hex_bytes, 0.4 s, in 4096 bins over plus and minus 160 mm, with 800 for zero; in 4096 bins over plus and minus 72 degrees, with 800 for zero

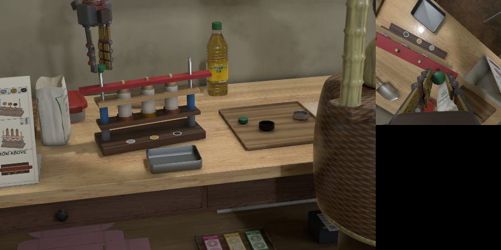R -270 471 1602, 1 100 -1, -64 0 -77, 32. Camera 742, -1 39 92, 100 3 0

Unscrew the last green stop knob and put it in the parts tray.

7F77F5805800800800AED
